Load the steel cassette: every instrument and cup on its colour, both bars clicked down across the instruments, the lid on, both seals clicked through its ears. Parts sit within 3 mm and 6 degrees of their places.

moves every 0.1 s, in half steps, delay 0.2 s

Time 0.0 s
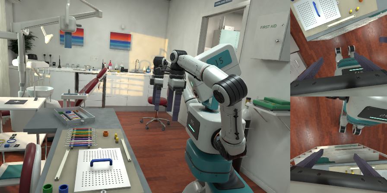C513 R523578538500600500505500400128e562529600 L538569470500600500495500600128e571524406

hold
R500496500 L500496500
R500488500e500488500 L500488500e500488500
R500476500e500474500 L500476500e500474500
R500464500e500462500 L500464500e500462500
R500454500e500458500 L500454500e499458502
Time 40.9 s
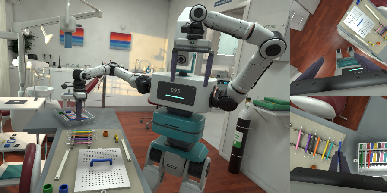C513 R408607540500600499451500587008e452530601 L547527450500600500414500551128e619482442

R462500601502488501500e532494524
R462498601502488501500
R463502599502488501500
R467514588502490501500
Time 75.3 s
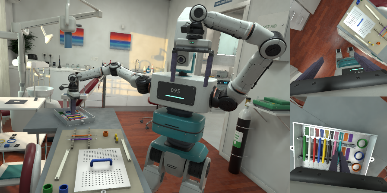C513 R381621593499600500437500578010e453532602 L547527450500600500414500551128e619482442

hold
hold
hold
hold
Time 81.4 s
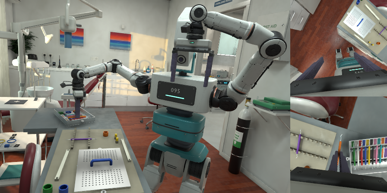C513 R403607548500600500457500590008e454526601 L547527450500600500414500551128e619482442

R450500601502486501500e517502515
R448498600502486501500e510508511
R448500600502486501500e501512505
R450500601502486501500
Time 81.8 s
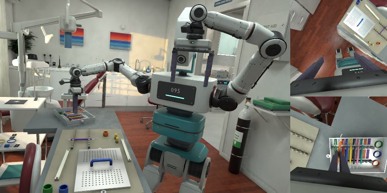C513 R392607570500600500448500586008e457526604 L547527450500600500414500551128e619482442

R451502599502486501500
R454512591502488501500
R460524577502490501500
R475530548
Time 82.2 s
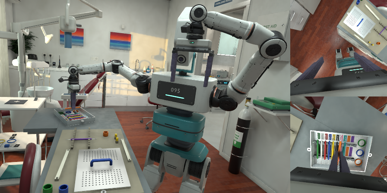C513 R380608593501600499439501580008e454529603 L547527450500600500414500551128e619482442

R489530519502496501500
R496522502
R499512497
hold
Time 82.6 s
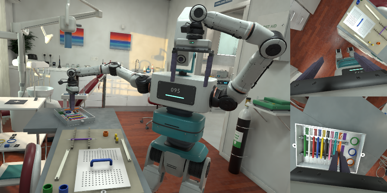C513 R378613598500600500437500578008e452532601 L547527450500600500414500551128e619482442

R500502500
hold
hold
R500514500
R500526500
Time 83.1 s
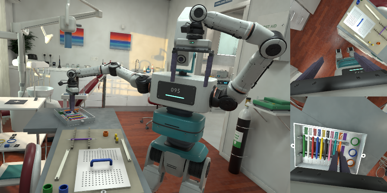C513 R378614597500600500437500578008e452532601 L547527450500600500414500551128e619482442

R500530500
R500526500
R502518501
R500508500499500502510
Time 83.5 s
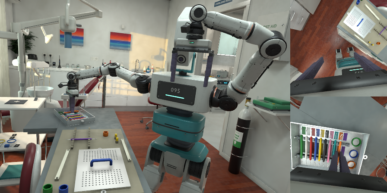C513 R378619598500600500437500578008e451534601 L547527450500600500414500551128e619482442

R500504500502500501503
hold
R499502502500500500500
hold
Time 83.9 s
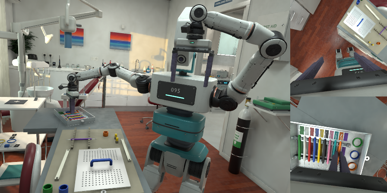C513 R378621597500600501437499578011e451534601 L547527450500600500414500551128e619482442

hold
hold
hold
hold
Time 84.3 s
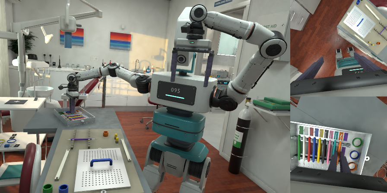C513 R378621597500600500437500578011e451534601 L547527450500600500414500551128e619482442

R500482500
R501462498
R509440482500502500500e517484510
R520430460500506500500e522478514
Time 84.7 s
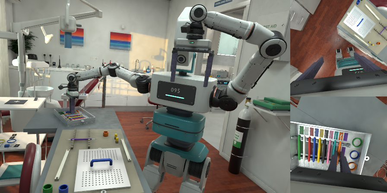C513 R378619597500600500437500578011e452533601 L547527450500600500414500551128e619482442

R532452433500508500500e520478513
R544482409500510500504
R548500398498512499500
R548502398498512499500
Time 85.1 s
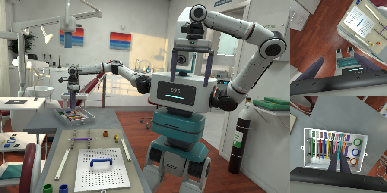C513 R383607587499600501441499581011e456528604 L547527450500600500414500551128e619482442

R548500398498512499500
R549500396498512499500
R549500396499512497500e483510490
R548500398499512497500
